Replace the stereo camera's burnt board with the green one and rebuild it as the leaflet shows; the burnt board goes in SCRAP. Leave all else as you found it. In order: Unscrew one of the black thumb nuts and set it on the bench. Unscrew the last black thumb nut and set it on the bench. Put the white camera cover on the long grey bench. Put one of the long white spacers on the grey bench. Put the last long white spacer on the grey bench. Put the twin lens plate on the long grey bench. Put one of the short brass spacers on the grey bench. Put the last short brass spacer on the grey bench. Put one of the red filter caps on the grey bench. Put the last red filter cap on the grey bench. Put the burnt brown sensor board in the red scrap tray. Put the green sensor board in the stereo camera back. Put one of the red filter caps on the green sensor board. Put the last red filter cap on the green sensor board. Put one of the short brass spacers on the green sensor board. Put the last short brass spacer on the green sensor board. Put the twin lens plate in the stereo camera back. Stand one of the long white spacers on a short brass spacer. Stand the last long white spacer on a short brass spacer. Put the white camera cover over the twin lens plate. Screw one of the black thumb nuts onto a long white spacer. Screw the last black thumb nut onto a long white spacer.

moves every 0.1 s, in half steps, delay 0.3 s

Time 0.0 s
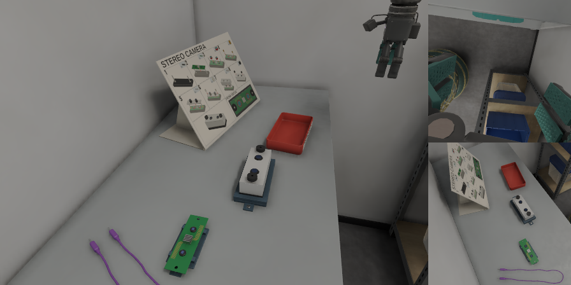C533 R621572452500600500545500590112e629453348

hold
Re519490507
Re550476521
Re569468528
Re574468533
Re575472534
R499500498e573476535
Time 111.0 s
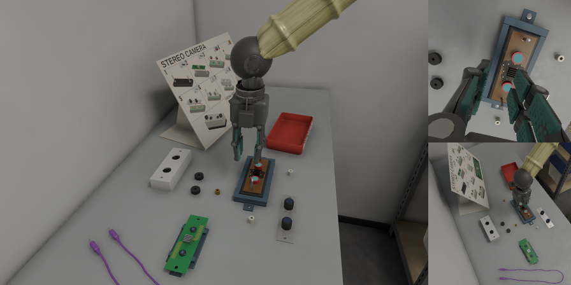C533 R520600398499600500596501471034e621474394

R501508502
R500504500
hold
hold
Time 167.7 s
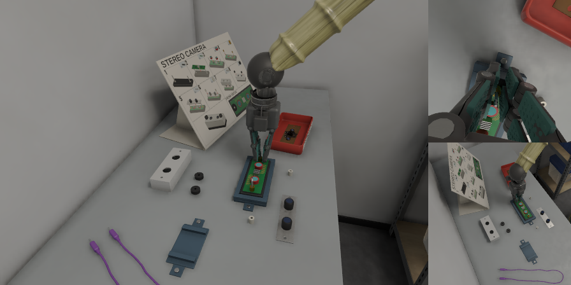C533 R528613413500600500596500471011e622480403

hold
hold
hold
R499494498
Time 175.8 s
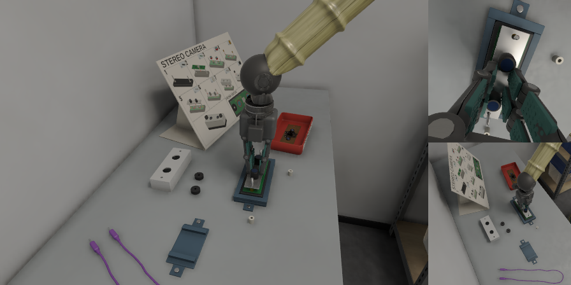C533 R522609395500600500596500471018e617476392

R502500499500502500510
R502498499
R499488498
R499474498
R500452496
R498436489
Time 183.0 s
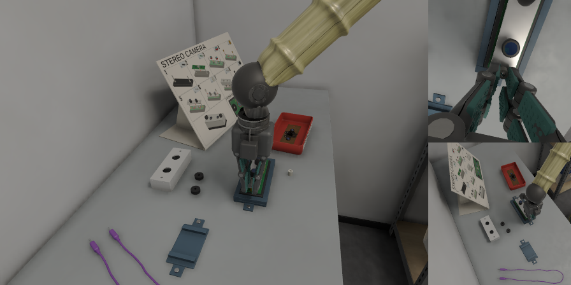C533 R517608376500600500595500470011e611475380

R500504500e499504505
Re500504507
hold
hold
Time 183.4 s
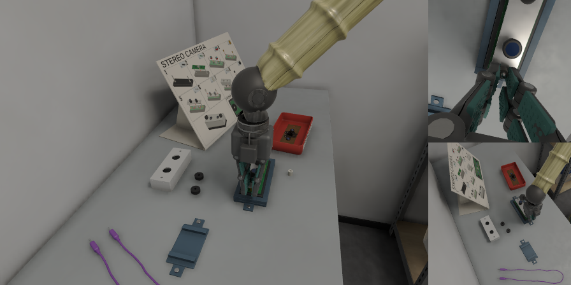C533 R517610376500600500595500470011e610475380

R500502500500500500510
hold
hold
hold
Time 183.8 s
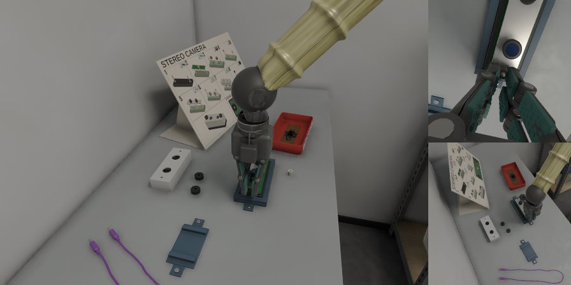C533 R517610376500600500595500470011e611476380

R501496497
R502486499
R500472500
R501448502
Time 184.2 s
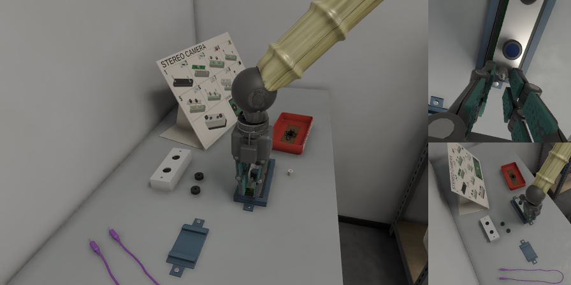C533 R517610376500600500595500470021e611476381

R507430503e534472503
R523436519e543470514
R541458536e547472523
R557492552e547480535
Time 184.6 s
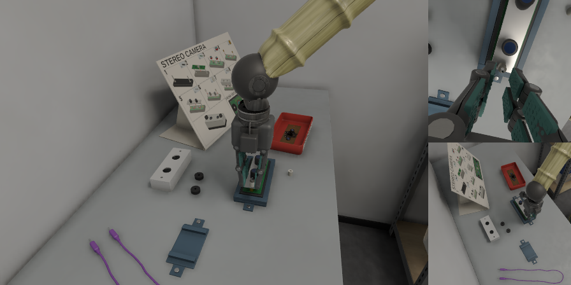C533 R517599377500600500595500470021e616471380

R568516562499500498506e545488540
R573528566e545492543
R572530564e542494542
R569534559e537498538
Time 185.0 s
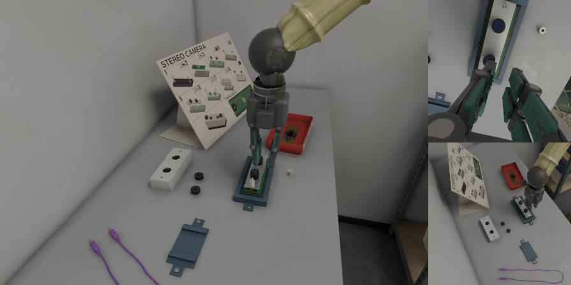C533 R529596388500600499595500470022e626466387

R559536551e528502535
R542538535e513506525
R526538524e499510514
R512530512e492510507
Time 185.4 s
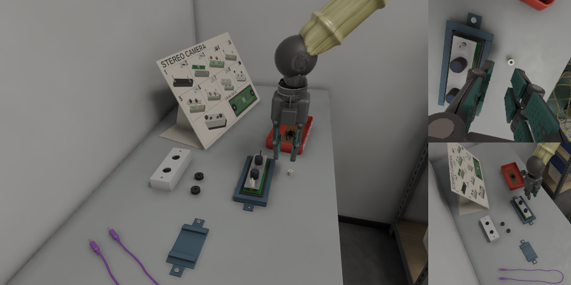C533 R544603401500600499595500470027e634466396

R504520502e489506502
R502510499e493502500
Re497502499
hold
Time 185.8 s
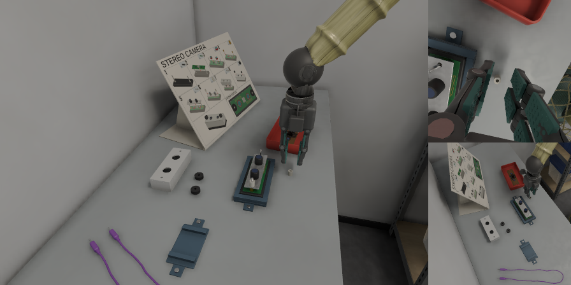C533 R547610404500600499595499470027e634468399

hold
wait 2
R500510500
R500522500
R498532501
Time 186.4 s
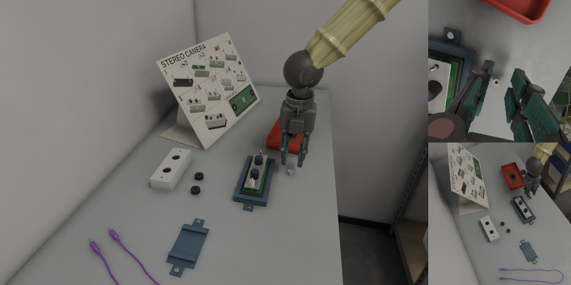C533 R547610404500600500595499470027e633468399

R500536500
R499530498
R499518498
hold
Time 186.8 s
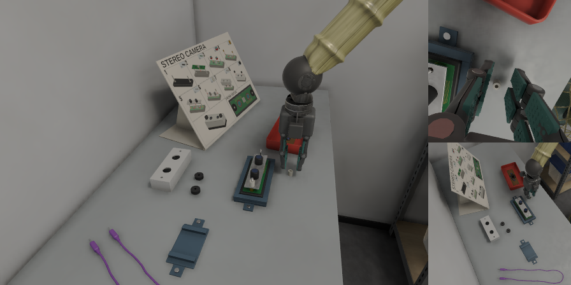C533 R547616404500600499595499470027e629471399

hold
R500500500501500502481
R500500500
hold
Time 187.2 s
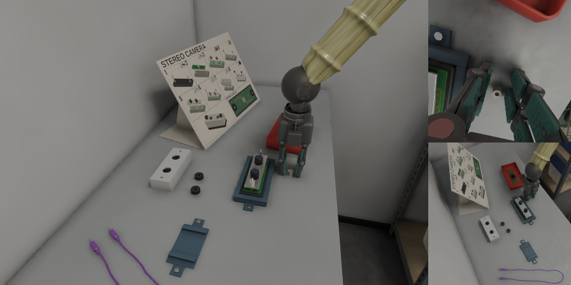C533 R547619404500600499595499470027e628472399

hold
hold
hold
R500488500500500500496e509498506
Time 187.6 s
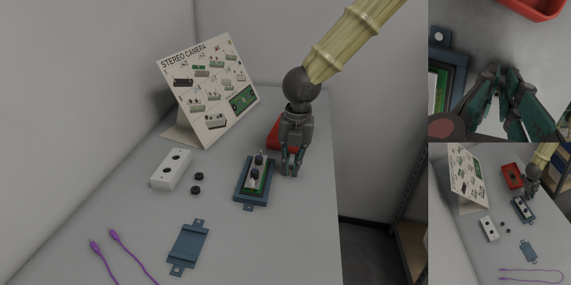C533 R547619404500600500595500470011e628472399

R497474502
R482452509
R466436514
R450432521e508498505
R443436525e498506508
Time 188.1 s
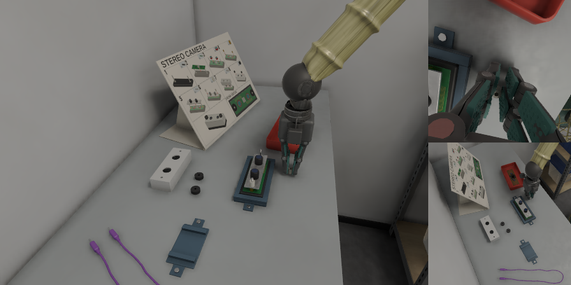C533 R546615405500600500595500470011e631470399

R446448526e491510505
R451464520e485512502
R463492516e479518504
R475514513e477520505
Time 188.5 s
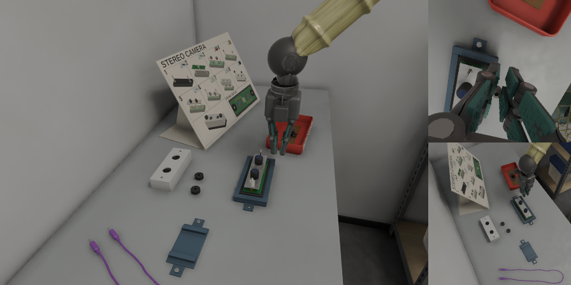C533 R535601410500600500595500470011e631470400

R488524507e481516504
R497518502e489508502
Re496504500
R501502497
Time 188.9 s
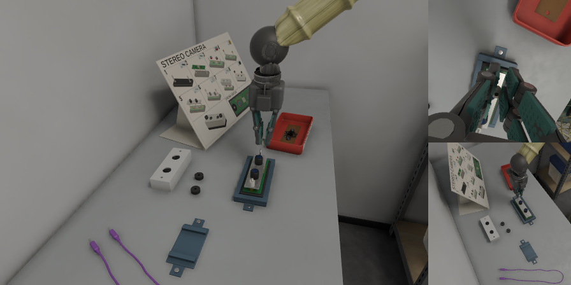C533 R528600413500600500595500470011e627474401

hold
hold
hold
R500500500
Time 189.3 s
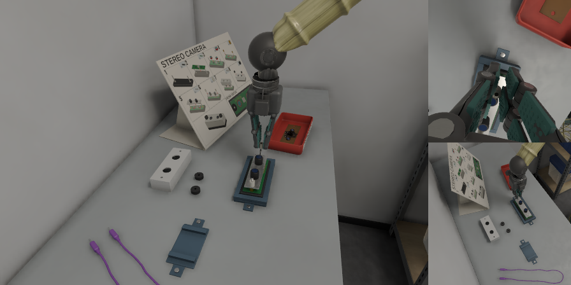C533 R528602413500600500595500470011e626475401

R498504501
R498508501
R500510500
R502508499
R502506499
R500506500
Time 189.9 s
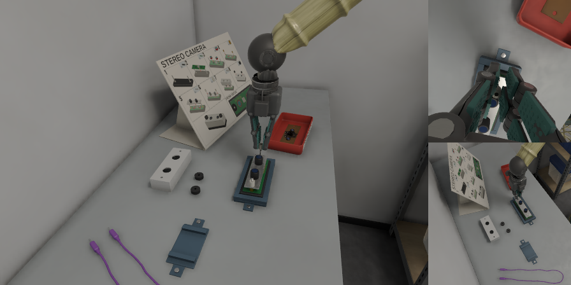C533 R528603413500600500595500470011e625475401

R500508500
R500510500
R500510500
R499508498
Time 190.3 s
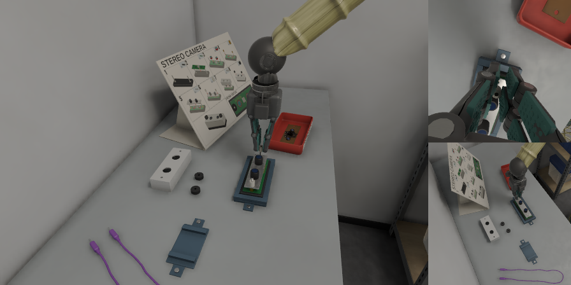C533 R528605413500600500595500470011e625476401

R499508498
R500508500
R500508500
R500508500
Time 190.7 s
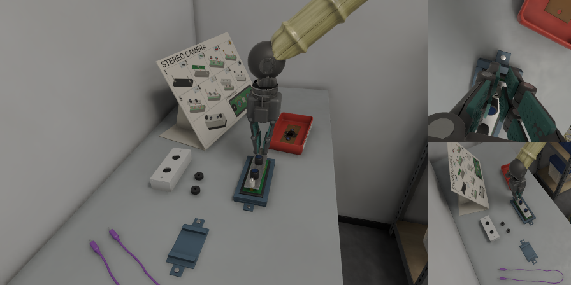C533 R528607413500600500595500470011e624477401

R500508500
hold
R501502497
hold
